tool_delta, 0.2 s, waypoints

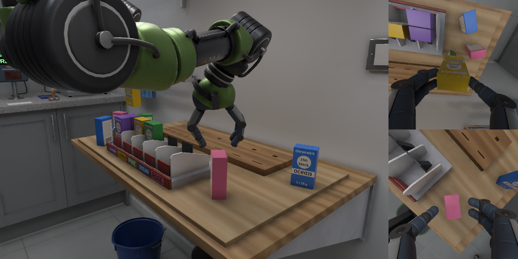R 56 187 628, 12 96 27, 99 -12 -1, 55, tips 0 -37 146, 12 36 147, -12 36 147. L -236 80 1063, 13 97 20, -67 -7 74, 50, tips 0 33 145, 12 -34 147, -12 -34 147. Base. Camera 338, 0 25 97, 100 0 0

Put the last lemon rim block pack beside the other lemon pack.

R500500500500500500501t500500500i500500500 L537440478508506500485t500490498i500509498m500509498 B500500500
